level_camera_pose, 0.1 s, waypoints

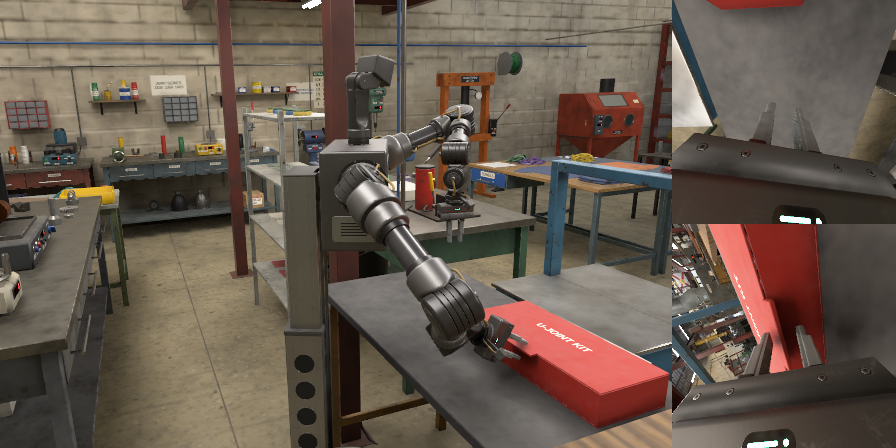R 474 683 1283, 82 49 31, -46 87 -18, 34. L 388 491 1702, 1 100 0, -99 1 -10, 24. Base. Camera 773, -1 25 97, 100 3 0
R618671571582549531454587482034 L597623676501600500401501490024 B500500500

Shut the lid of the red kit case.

R616669570581550531454587482067 L597623676500600501401501489064 B500500499
